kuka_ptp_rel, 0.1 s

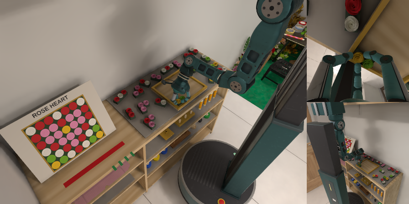R joints 18 -4 92 40 -89 88, 361 -17 820, 0 0 -100, -29 -96 0, 29, tips 0 -23 153, 22 13 153, -18 10 150. Torso joints 801. Base. Camera 129 765 1731, 29 -58 -76, -89 -45 0

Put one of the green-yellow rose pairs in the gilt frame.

PTP_REL {A1 -0.01, A2 -0.12, A3 0.86, A4 0.00, A5 -0.56, A6 0.48}
GRIP(31.0)
